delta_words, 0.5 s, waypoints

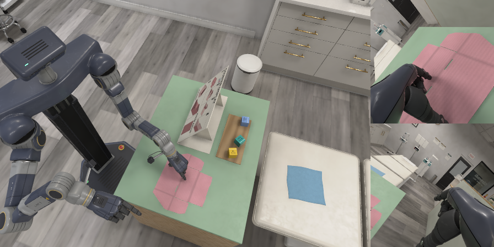R -198 896 174, 40 91 -14, 86 -42 -28, 72, tips 15 -12 123, 15 105 124, 6 44 74, -10 40 67, -21 39 59. L -19 1196 422, 2 100 -1, -73 2 68, 68, tips 15 12 123, 15 -98 126, 6 -44 74, -10 -40 67, -21 -39 59. Base. Camera 1209, 1 86 52, 100 -2 0

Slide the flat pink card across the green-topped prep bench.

R right 0 open 1t500500500i500500500m500500501r500500500l500500500 L left 91 down 5 away 46 tipaway 1 cw 2 tipleft 1 close 1t501500499i501503500m500500501r500500500l500500500 B500500500
